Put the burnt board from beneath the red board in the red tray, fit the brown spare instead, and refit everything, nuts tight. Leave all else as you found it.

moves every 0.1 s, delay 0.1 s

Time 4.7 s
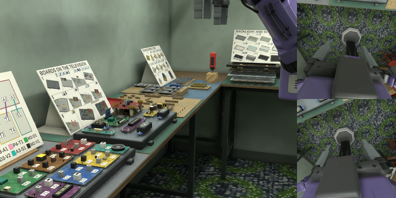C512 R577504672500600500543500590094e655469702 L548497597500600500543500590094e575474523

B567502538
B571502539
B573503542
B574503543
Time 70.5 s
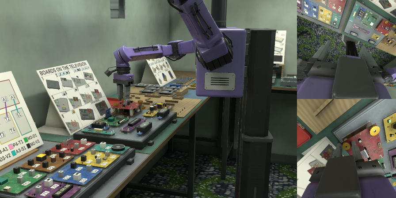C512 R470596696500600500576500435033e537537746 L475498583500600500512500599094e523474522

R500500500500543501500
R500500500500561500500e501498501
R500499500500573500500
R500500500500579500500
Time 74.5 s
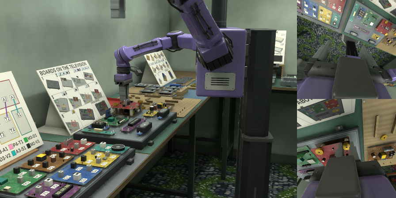C512 R471596696500600500527500596021e536525747 L475497584500600500512500599094e523474522

R498500499499416500500
R498500498499416500500
R498500498499416500500e501509500
R498500498499416500500
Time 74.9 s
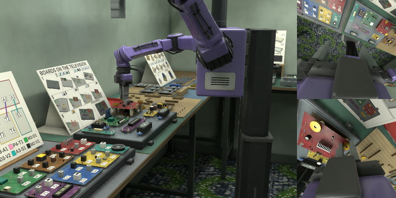C512 R471596697500600500442500581021e536528747 L475497584500600500512500599094e523474522

R498500498499416500500
R499500497499416500500e500509499
R499500497499416500500
R499500497499416500500e502512500
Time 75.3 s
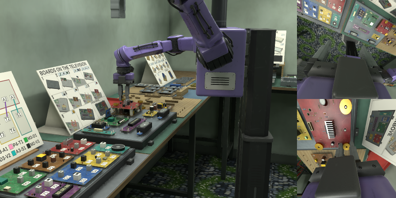C512 R471595697500600501400500506021e536530747 L475497584500600500512500599094e523474522

R499500497499416500500
R500500497499416500500
R500500497499416500500e500507499
R500500498500416500500
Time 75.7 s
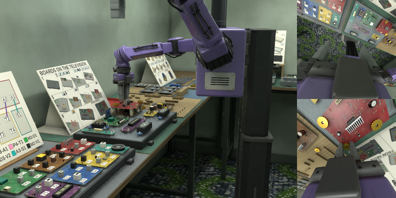C512 R470595697500600500433500426021e537533747 L475497584500600500512500599094e523474522

R500500498500416500500e501510499
R500500498500416500500
R500500498500420499500
R500500498500429499500e499508498
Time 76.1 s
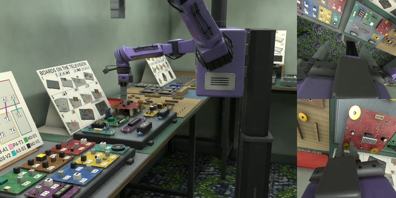C512 R470595696500600500516500401021e537535747 L475497584500600500512500599094e523474522

R500500499500446500500
R500500499499467500500
hold
hold
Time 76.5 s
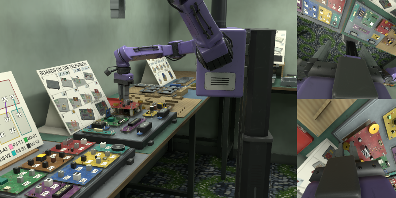C512 R470595696500600500573500431021e537537747 L475497583500600500512500599094e523474522

hold
hold
R500500499500500500512
hold
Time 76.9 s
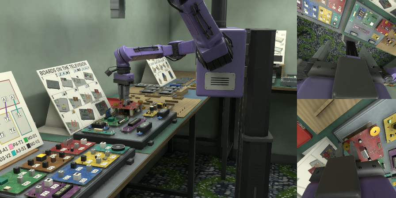C512 R470595696500600500576500435021e537537747 L475497583500600500512500599094e523474522

hold
hold
R500500500500502500500
R500500500500515500500
